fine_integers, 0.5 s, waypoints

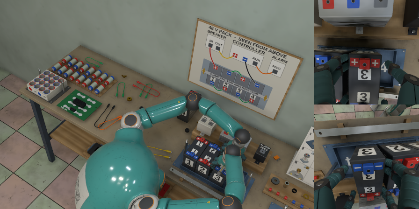R 492 -15 128, 6 20 -98, -70 71 10, 83, tips 0 -52 145, 12 48 147, -12 49 147. L 568 62 128, 5 20 -98, 71 -70 -10, 83, tips 0 52 145, 12 -49 147, -12 -47 147. Base. Camera -95 -855 1603, 17 66 -73, 98 -20 5
49204,-1495,12823,-11277,27773,2453,8306,0,-5178,14527,1151,4751,14691,-1152,4925,14722,56794,6245,12833,-27464,-11273,-1908,8303,0,5168,14529,1152,-4946,14688,-1152,-4745,14723,0,0,0

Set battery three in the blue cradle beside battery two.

48595,-1208,13244,-11295,27828,2369,8592,0,-5091,14526,1152,5601,14570,-1151,4989,14715,56298,6664,13251,-27438,-11281,-1888,8662,0,5068,14529,1151,-5125,14677,-1152,-5510,14505,-15,-9,0
